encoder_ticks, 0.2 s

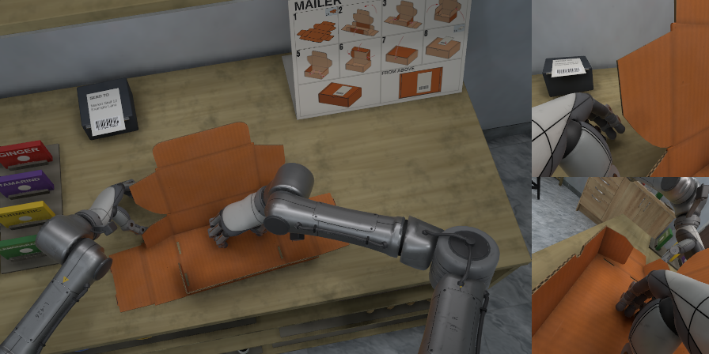R joints 51 46 -66 100 86 -50 -36, 590 -97 18, 2 1 -100, 1 100 1, 66, tips 12 10 134, 25 91 135, 6 92 135, -11 94 131. L joints 32 35 -41 96 46 -49 55, 682 101 43, -9 -59 -81, -100 9 5, 68, tips 12 -9 134, 25 -93 135, 7 -94 135, -11 -94 132. Torso joints 755. Base. Camera 162 -68 1298, 40 -8 -91, -20 -98 0
2633,2571,1297,3190,3024,1478,1637,66,12,10,134,25,91,135,6,92,135,-11,94,131,2413,2445,1583,3143,2567,1495,2675,68,12,-9,134,25,-93,135,7,-94,135,-11,-94,132,755,0,0,2048

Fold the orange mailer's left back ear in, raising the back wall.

2628,2566,1293,3179,3025,1480,1627,67,12,10,134,24,92,135,6,93,136,-11,94,131,2378,2445,1607,3169,2627,1522,2681,68,12,-8,133,25,-94,135,7,-93,136,-11,-94,132,754,0,0,2048
